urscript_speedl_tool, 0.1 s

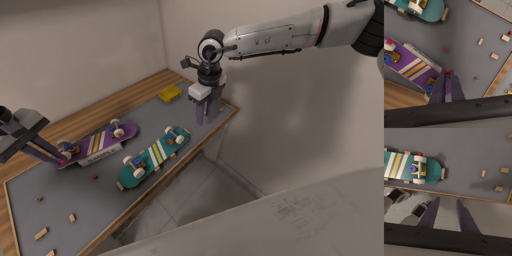R 48 402 366, 0 100 0, 69 0 73, 44. L -432 412 195, 0 100 -1, -19 -1 -98, 12. Base. Camera 1348, 0 79 62, 100 0 0

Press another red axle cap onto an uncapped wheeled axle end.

speedl(in_tool([0.000, 0.000, 0.000, 0.00, 0.00, 0.00]), a=5) # right
rq_move(168) # right
speedl(in_tool([0.185, -0.125, 0.042, -0.09, 0.88, 0.73]), a=5) # left
rq_move(255) # left
set_base([0.000, 0.000, 0.00])
